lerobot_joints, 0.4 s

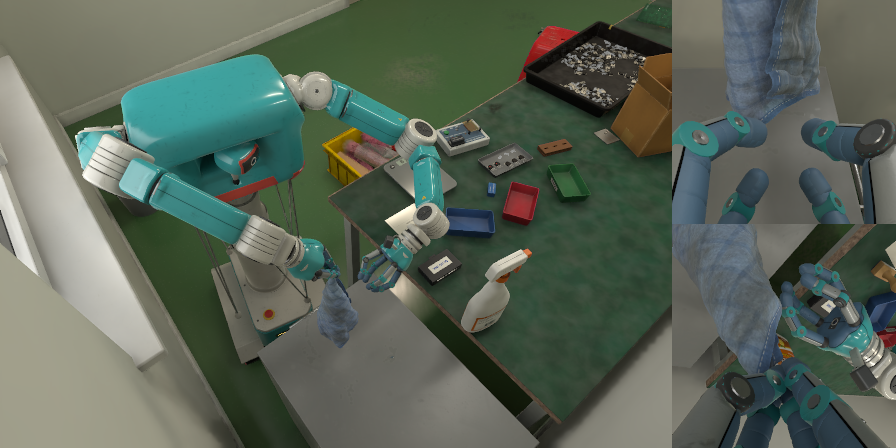R joints 127 17 -125 61 0 46 110, 542 106 981, 4 57 -82, -14 82 56, 0, tips 0 -2 123, 6 0 128, 0 4 127, -8 0 128. L joints 40 55 -36 87 -60 57 -112, 523 204 831, 15 -87 -46, -62 -45 64, 32, tips 0 23 123, 22 0 123, 0 -23 123, -23 0 123. Torso joints 345. Camera 1002 -49 1756, -58 22 -79, 41 91 -5
{"right_j1.pos": 127.2, "right_j2.pos": 17.4, "right_j3.pos": -124.6, "right_j4.pos": 60.7, "right_j5.pos": -0.5, "right_j6.pos": 46.3, "right_j7.pos": 109.8, "right_grip.pos": 0, "right_thumb_x.pos": 0.0, "right_thumb_y.pos": -2.3, "right_thumb_z.pos": 123.3, "right_index_x.pos": 5.9, "right_index_y.pos": 0.0, "right_index_z.pos": 127.6, "right_middle_x.pos": 0.0, "right_middle_y.pos": 4.2, "right_middle_z.pos": 127.1, "right_ring_x.pos": -7.6, "right_ring_y.pos": 0.0, "right_ring_z.pos": 128.1, "left_j1.pos": 40.4, "left_j2.pos": 55.2, "left_j3.pos": -35.6, "left_j4.pos": 87.4, "left_j5.pos": -59.9, "left_j6.pos": 57.3, "left_j7.pos": -111.8, "left_grip.pos": 25, "left_thumb_x.pos": 0.0, "left_thumb_y.pos": 22.8, "left_thumb_z.pos": 123.2, "left_index_x.pos": 22.4, "left_index_y.pos": 0.0, "left_index_z.pos": 123.2, "left_middle_x.pos": 0.0, "left_middle_y.pos": -22.7, "left_middle_z.pos": 122.9, "left_ring_x.pos": -22.5, "left_ring_y.pos": 0.0, "left_ring_z.pos": 123.4, "t1.pos": 344.9}

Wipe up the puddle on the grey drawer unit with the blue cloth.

{"right_j1.pos": 125.2, "right_j2.pos": 18.2, "right_j3.pos": -121.3, "right_j4.pos": 60.6, "right_j5.pos": -5.6, "right_j6.pos": 45.8, "right_j7.pos": 96.0, "right_grip.pos": 0, "right_thumb_x.pos": 0.0, "right_thumb_y.pos": 26.6, "right_thumb_z.pos": 99.0, "right_index_x.pos": -40.9, "right_index_y.pos": 0.0, "right_index_z.pos": 82.8, "right_middle_x.pos": 0.0, "right_middle_y.pos": -42.8, "right_middle_z.pos": 83.5, "right_ring_x.pos": 40.2, "right_ring_y.pos": 0.0, "right_ring_z.pos": 82.4, "left_j1.pos": 39.8, "left_j2.pos": 52.9, "left_j3.pos": -34.4, "left_j4.pos": 85.1, "left_j5.pos": -57.8, "left_j6.pos": 58.8, "left_j7.pos": -115.4, "left_grip.pos": 25, "left_thumb_x.pos": 0.0, "left_thumb_y.pos": 22.9, "left_thumb_z.pos": 123.2, "left_index_x.pos": 22.8, "left_index_y.pos": 0.0, "left_index_z.pos": 123.3, "left_middle_x.pos": 0.0, "left_middle_y.pos": -22.1, "left_middle_z.pos": 123.4, "left_ring_x.pos": -22.9, "left_ring_y.pos": 0.0, "left_ring_z.pos": 123.5, "t1.pos": 344.9}
